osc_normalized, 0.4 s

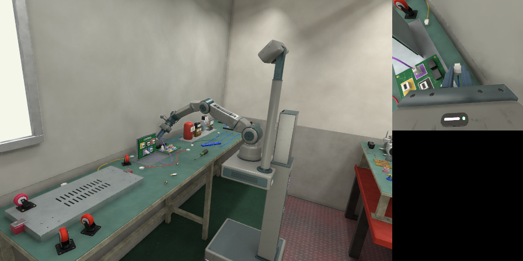R 812 36 77, 31 59 -75, 89 -45 1, 18. Base. Camera -297 1441 658, 46 -84 -28, -87 -49 6

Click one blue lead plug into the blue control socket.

[0.002, -0.003, 0.225, 0.000, 0.000, 0.000, 1.00, 0.000, 0.000, 0.000]
